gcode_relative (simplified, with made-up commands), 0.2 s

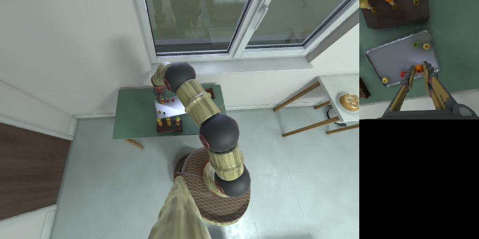R 536 445 125, 2 1 -100, -13 99 1, 23. Base. Camera 34 209 1082, 35 6 -93, 18 -98 0

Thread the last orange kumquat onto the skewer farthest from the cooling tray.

G91 G1 X0.4 Y-37.2 Z29.2 A0.0 B0.0 C0.0 S19.8
